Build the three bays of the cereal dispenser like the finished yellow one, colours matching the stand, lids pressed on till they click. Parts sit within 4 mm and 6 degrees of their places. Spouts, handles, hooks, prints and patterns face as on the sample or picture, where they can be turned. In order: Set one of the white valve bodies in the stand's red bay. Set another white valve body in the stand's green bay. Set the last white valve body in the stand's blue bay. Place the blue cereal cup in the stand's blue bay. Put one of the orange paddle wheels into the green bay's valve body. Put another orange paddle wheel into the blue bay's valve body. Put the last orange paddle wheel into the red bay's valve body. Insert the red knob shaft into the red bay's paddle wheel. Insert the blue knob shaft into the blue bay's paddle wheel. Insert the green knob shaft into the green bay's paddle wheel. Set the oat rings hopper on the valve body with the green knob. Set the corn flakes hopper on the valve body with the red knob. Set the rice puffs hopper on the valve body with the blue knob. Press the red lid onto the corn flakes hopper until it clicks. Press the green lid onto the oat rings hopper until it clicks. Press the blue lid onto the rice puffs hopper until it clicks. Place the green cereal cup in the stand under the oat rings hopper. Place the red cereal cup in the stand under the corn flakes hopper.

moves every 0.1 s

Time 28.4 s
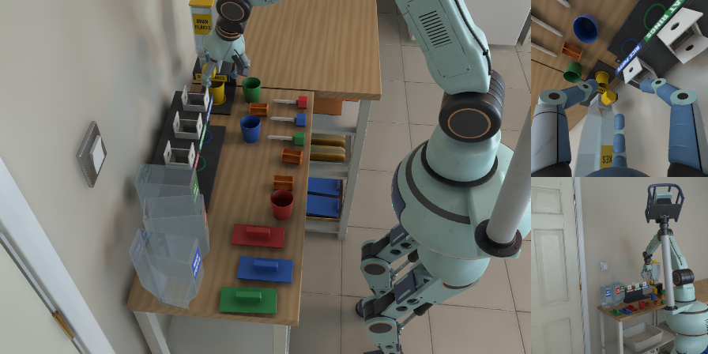C550 R468704510472592526404473494067t500458647i536521646m464521646e553603468

R544504503510491511500
R546512503507491511500
R544518503504491511500
R541522504501492510500
R537527505497493510500
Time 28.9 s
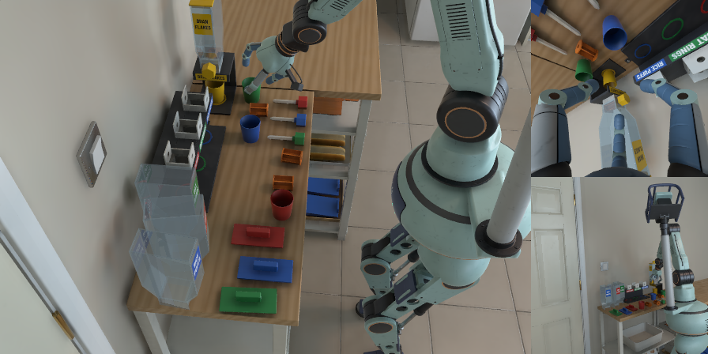C550 R489711512451582529413457476067t500458647i536521646m464521646e570594465

R535534504492494511500
R529539501488495511500
R519540502486496511500
R510539502485496510500
R504537501485496510500
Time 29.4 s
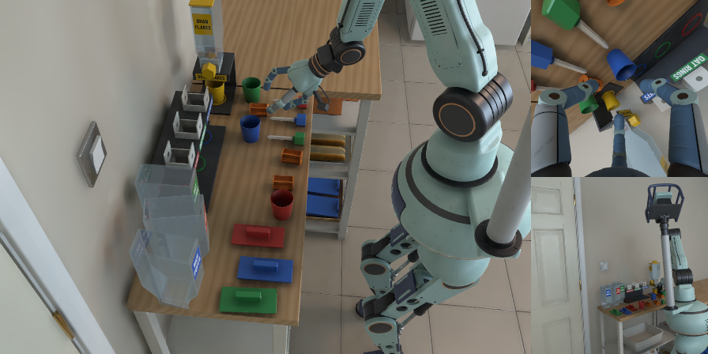C550 R502733513432573504428433482067t500458647i536521646m464521646e562603484

R498532500486497510500
R494527500488497510500
R492520499491497508500
R492513499495497506500
R494506500497498504500
